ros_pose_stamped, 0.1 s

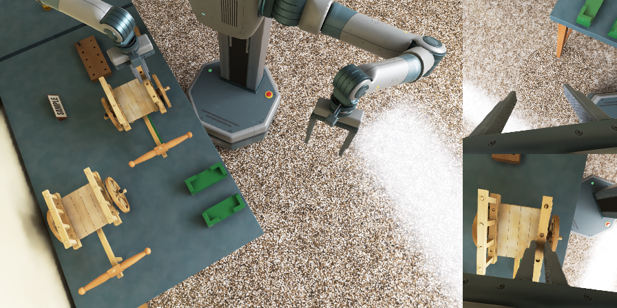R 453 -139 198, 1 -1 -100, -81 58 -1, 17. L 430 520 219, 28 11 -95, 2 -99 -11, 100. Base. Camera 853 395 1136, -28 -14 -95, -43 90 0
right_pose: {position: {x: 0.4527, y: -0.1386, z: 0.1977}, orientation: {x: -0.457, y: 0.889, z: -0.005, w: 0.003}}
right_gripper: {position: 0.0168}
left_pose: {position: {x: 0.4302, y: 0.5197, z: 0.2190}, orientation: {x: -0.989, y: 0.000, z: -0.139, w: 0.057}}
left_gripper: {position: 0.1000}
base: {forward: 0.0000, left: 0.0000, turn_left: 0.000}

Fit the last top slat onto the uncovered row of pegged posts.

right_pose: {position: {x: 0.4473, y: -0.1321, z: 0.1962}, orientation: {x: -0.458, y: 0.889, z: -0.001, w: 0.001}}
right_gripper: {position: 0.0004}
left_pose: {position: {x: 0.4302, y: 0.5193, z: 0.2192}, orientation: {x: -0.989, y: 0.000, z: -0.140, w: 0.057}}
